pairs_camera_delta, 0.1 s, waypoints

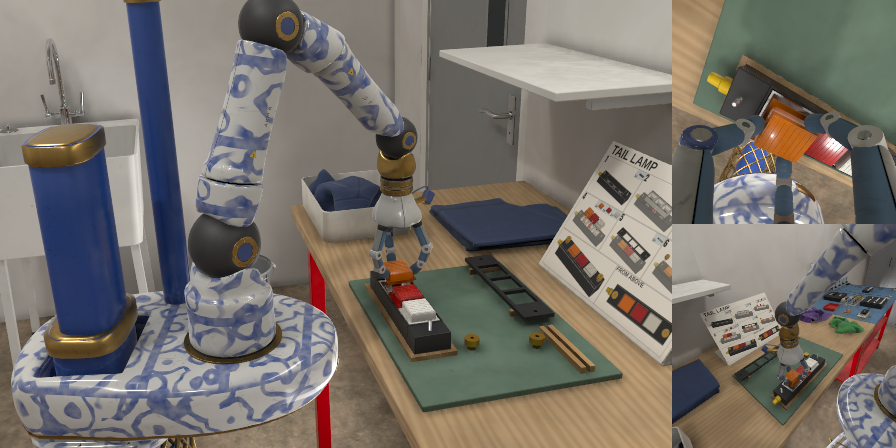R 115 79 1399, 3 93 36, 24 35 -91, 46, tips 0 -30 146, 28 16 146, -27 16 146. Base. Camera 676, -3 -93 -36

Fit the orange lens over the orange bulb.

position x=+1 y=+18 z=+9 rotation rx=-0.3 ry=+0.0 rz=-0.6 grip=-14 thumb thumb_x=+0 thumb_y=+9 thumb_z=-3 index index_x=-14 index_y=-7 index_z=-5 middle middle_x=+13 middle_y=-7 middle_z=-5 | base forward=+0 left=+1 turn_left=+0.0
